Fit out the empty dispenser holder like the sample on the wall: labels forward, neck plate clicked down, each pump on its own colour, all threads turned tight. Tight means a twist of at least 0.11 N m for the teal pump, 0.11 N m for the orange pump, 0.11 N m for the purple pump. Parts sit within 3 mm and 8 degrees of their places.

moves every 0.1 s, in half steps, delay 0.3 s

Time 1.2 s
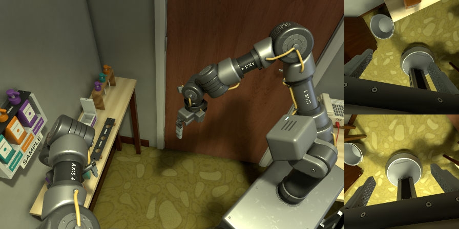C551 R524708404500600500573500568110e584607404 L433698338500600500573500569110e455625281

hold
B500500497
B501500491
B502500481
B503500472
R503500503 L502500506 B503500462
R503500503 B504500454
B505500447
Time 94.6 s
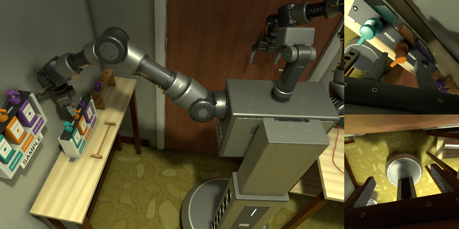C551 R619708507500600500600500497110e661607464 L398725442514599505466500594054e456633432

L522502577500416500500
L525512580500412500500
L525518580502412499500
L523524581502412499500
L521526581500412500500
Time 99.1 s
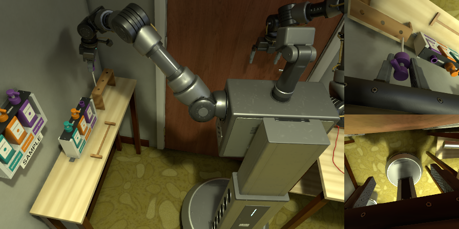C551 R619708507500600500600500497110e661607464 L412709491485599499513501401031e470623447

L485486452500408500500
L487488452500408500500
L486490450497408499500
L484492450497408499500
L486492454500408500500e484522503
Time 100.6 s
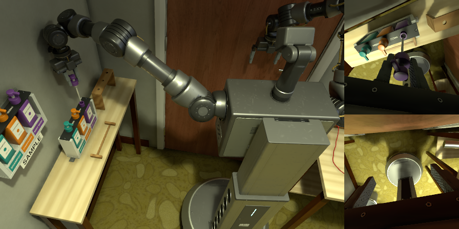C551 R619708507500600500600500497110e661607464 L401703460510599489570500571031e459635445

L501518502502498499500
L499538503e488506474
L499566503e480516464
L500586500
L500592500
L501578502
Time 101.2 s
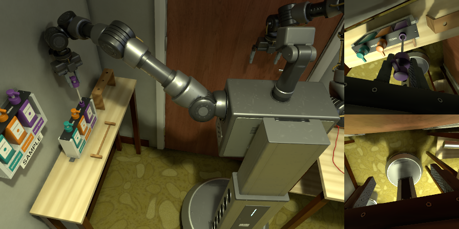C551 R619708507500600500600500497110e661607464 L402707460511599490570500572031e457636442

L501546502
L502514499
hold
L502498499
L500502500
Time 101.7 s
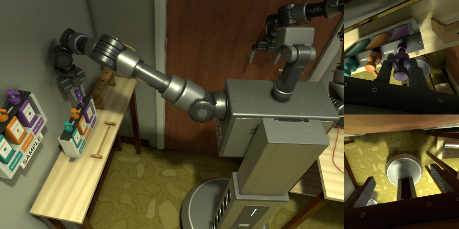C551 R619708507500600500600500497110e661607464 L401727460511599490570500572031e450645436

L500518500500498500500
L500534500
L500536500
L499532498
L502524499
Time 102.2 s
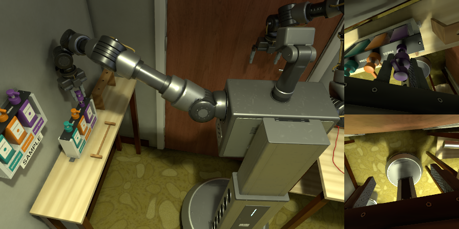C551 R619708507500600500600500497110e661607464 L402729460511599490569500572031e450645435

L502520499
hold
hold
L500502500
hold
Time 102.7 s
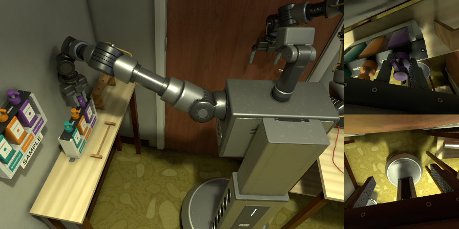C551 R619708507500600500600500497110e661607464 L402737460511599490569500572031e447650434

L500502500500506500500
L500502500500544500500
L500502500500584500500
L499504498500604500500
L499504498500608500500
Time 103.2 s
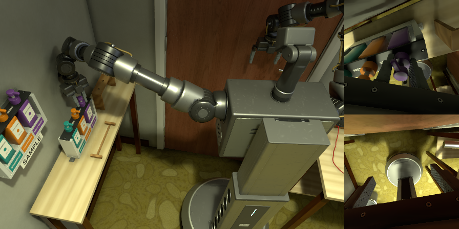C551 R619708507500600500600500497110e661607464 L402737460510599489573500569031e447650434

L499504498500608500500
L499504498500608500500e520460498
L499504498500608500500
L499504498500608500500
L497504499499608498500
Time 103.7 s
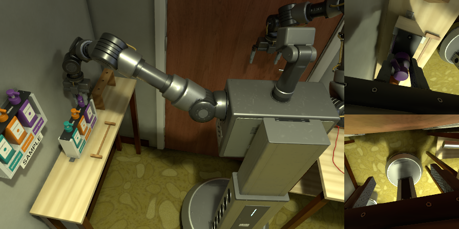C551 R619708507500600500600500497110e661607464 L401737460497599486598500481031e451642434

L497504499499608498500
L497504499500608500500
L498504501500608500500
L498504501500610500500e511484496
L498504501500608500500
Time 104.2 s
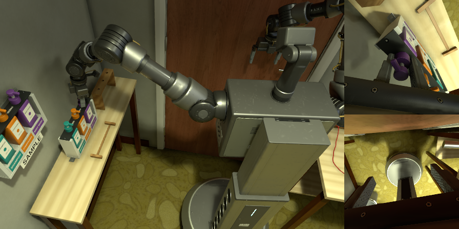C551 R619708507500600500600500497110e661607464 L401737460487599494539500408031e456633433

L498504501500608500500
L498504501500608500500
L498504501500608500500
L498504501500608500500
L498504501500610500500
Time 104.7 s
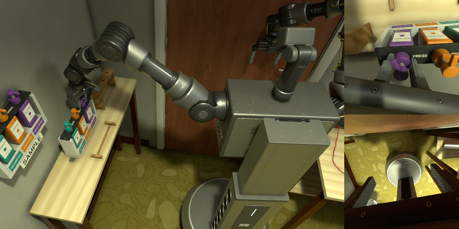C551 R619708507500600500600500497110e661607464 L401737460488599508444500417031e458629431

L499504503500610500500
L499504503500608500500
L499504503500608500500
L499504503501608502500
L498504501501608502500
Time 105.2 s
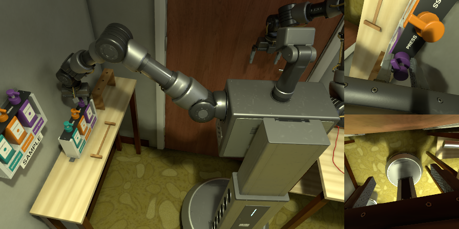C551 R619708507500600500600500497110e661607464 L401737460500599514400500502031e457632433

L499504503500608500500
L499504503500602500500
L500504500502572499500
L500504500502538499537
L498504501500514500500
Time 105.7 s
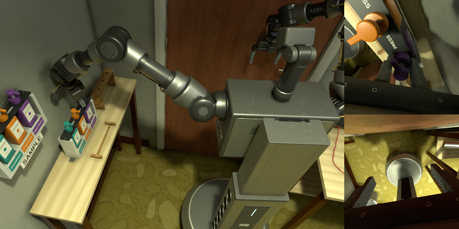C551 R619708507500600500600500497110e661607464 L401737460512599507446500584031e455638440

L499504503500504500500
hold
L500498500
hold
L502498499500492500500
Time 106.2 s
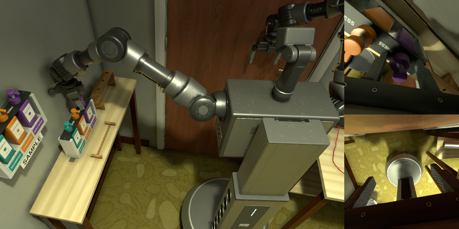C551 R619708507500600500600500497110e661607464 L401738461514599504471500596064e455641444

L500498500500456500500
L500500500500418500500
L500500500500398500500e504476474
L502498499500394500500
L500498500500392500500
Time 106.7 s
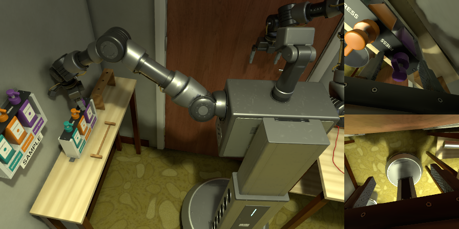C551 R619709507500600500600500497110e661607464 L401738461513599507451500587068e455640442

L500498500500394500500
L500498500498396501500
L500500500498394501500
L500500500500392500500
L497498499500394500500
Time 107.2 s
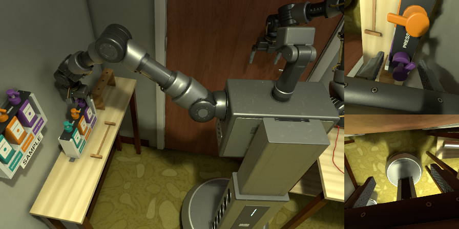C551 R619708507500600500600500497110e661607464 L401737460501599515400500508068e456634435

L497498499500396500500
L500500500500396500500e503496503
L500500500498392501500
L500500500498394501500
L500500500500394500500
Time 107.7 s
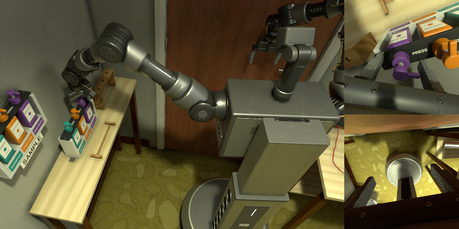C551 R619708507500600500600500497110e661607464 L401737460489599510437500422068e458630430

L501500497500392500500
L501500497500394500500
L500500500500392500500
L500500500500394500500
L502500499500394500500e486528517
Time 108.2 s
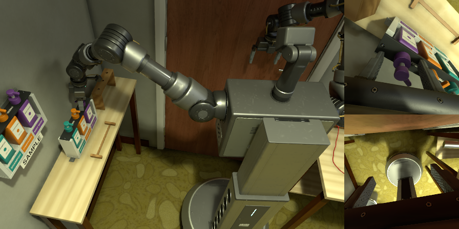C551 R619708507500600500600500497110e661607464 L401737460486599496530500404068e457632431

L501500497500394500500
L502500499500400500482
L502500499500428500500
L500500500497462499460
L500500500499486498460
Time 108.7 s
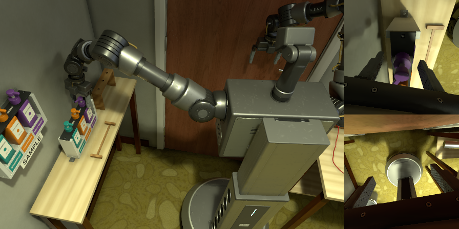C551 R619709507500600500600500497110e661607464 L401737460495599486595500470068e453639434

L500500500500496500460
L500498500501500502468
L500498500500510500500
L500498500500546500500
L500500500500588500500
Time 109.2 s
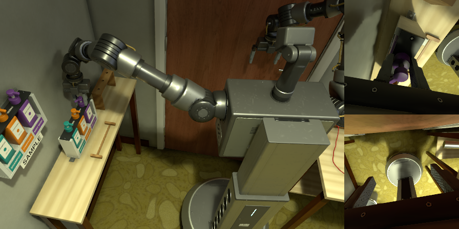C551 R619708507500600500600500497110e661607464 L401738460500599485600500497031e451643435

L500500500500608500500
L500500500500612500500
L500500500500612500500e520466492
L500500500500610500500
L500500500500612500500
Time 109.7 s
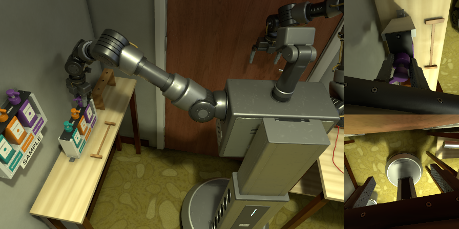C551 R619708507500600500600500497110e661607464 L401738460491599488578500438031e453638434

L498500501500612500500
L498500501500612500500e509484495
L500500500500612500500
L501500502501612502500
L501500502501612502500
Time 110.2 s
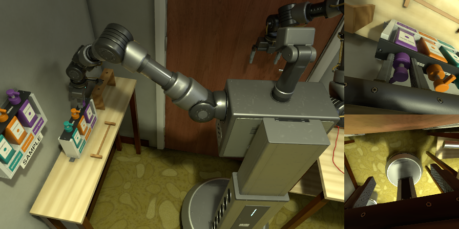C551 R619708507500600500600500497110e661607464 L401738460486599502488500401031e457631431

L500500500500612500500
L500500500500614500500
L501500502500614500500
L500500500501612502500
L500500500501612502500
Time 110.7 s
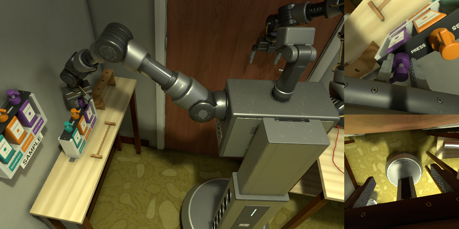C551 R619708507500600500600500497110e661607464 L401738460494599513409500459031e458631431

L500500500500612500500
L500500500500612500500
L502500499503604501500
L502500499503568501500
L500498500
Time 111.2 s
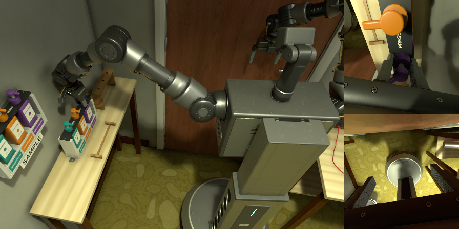C551 R619708507500600500600500497110e661607464 L401738460509599511418501557031e455636437

hold
hold
L500498500500524500500
L500498500500546500500
L500500500500536500500
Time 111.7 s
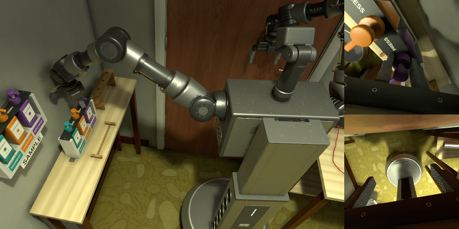C551 R619708507500600500600500497110e661607464 L402738460513599508446500584031e455639441

hold
hold
hold
L500500500500504500523
hold
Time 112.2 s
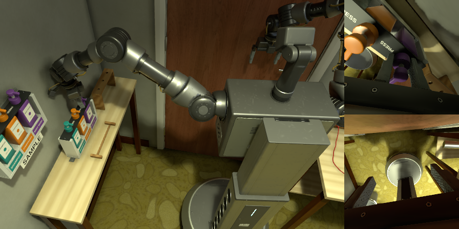C551 R619708507500600500600500497110e661607464 L401738460514599505465501594031e454641443

hold
hold
hold
L500498500
L500494500
L502472499
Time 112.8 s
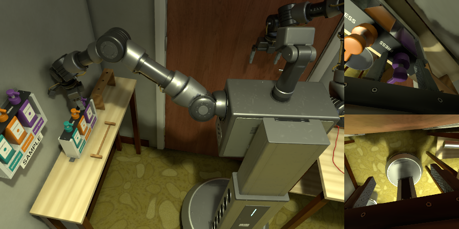C551 R619708507500600500600500497110e661607464 L401738460514599505466500594054e455641443

L502446499
L502422499501500502500
L504412499501500502526
L513420496497500505500
L523438495496500508500
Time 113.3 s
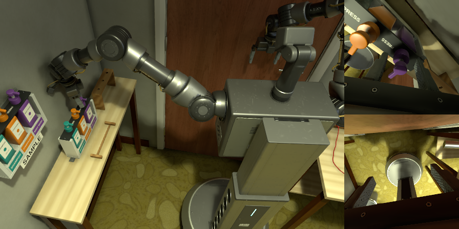C551 R619708507500600500600500497110e661607464 L401733460514599505466501594054e456638442

L536460493497500509500
L541480491498500507500e550462533
L537494492497500505500e539476532
L527504494497500505500
L522508495
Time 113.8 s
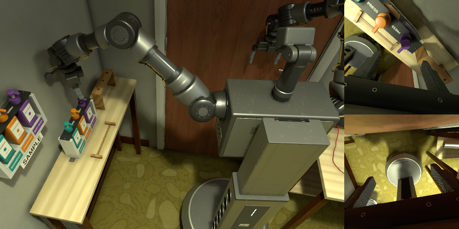C551 R619708507500600500600500497110e661607464 L406715459509600503466500594080e466625443

L519508494499500503500
L517510495499500504500e516488503
L514512498499498504500e508474458
L522508497e497462411
L535508491499500503500e502466420
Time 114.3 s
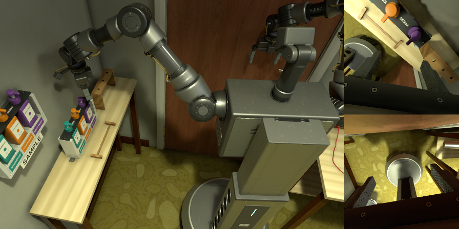C551 R619708507500600500600500497110e661607464 L413715457504600502466500594080e474620450

L544514488497502505500e510476451
L533514492e507486475
L515506500e501494489
Le499500498
hold
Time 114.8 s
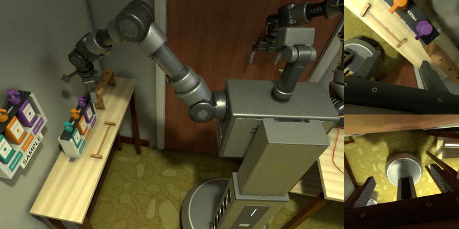C551 R619708506500600500600500497110e661607464 L421719456501600501466499594080e476613435

hold
hold
L502498499
L502498499
hold
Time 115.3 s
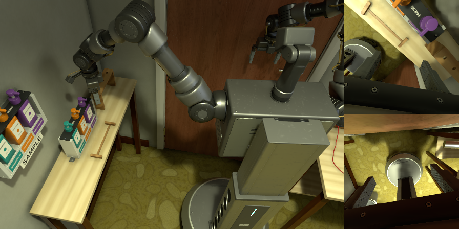C551 R619708507500600500600500497110e661607464 L422720456500600500466500594080e476612434

hold
hold
hold
hold
hold
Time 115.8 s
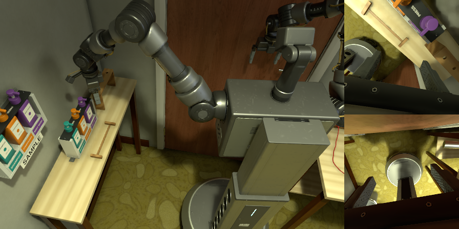C551 R619708507500600500600500497110e661607464 L423719456500600500466500594080e476612434

hold
hold
hold
hold
hold
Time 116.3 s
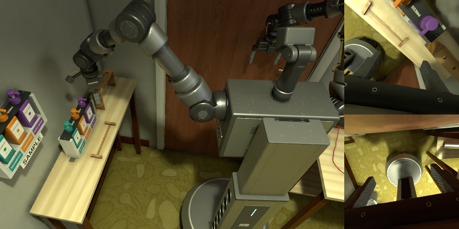C551 R619708507500600500600500497110e661607464 L423719456500600500466500594080e476612434

done
